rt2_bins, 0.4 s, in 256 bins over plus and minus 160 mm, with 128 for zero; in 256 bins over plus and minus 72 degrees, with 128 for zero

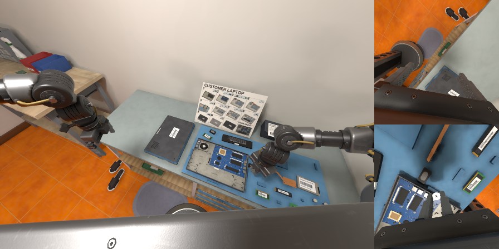R 335 -376 906, 0 1 -100, -94 -34 0, 18. L 440 340 1090, 0 0 -100, 100 0 0, 110. Base. Camera 126 -12 1582, 62 -3 -78, -5 -100 -1

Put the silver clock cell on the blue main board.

0 170 195 128 128 128 128 232 128 128 128 128 128 128 0 128 128 128
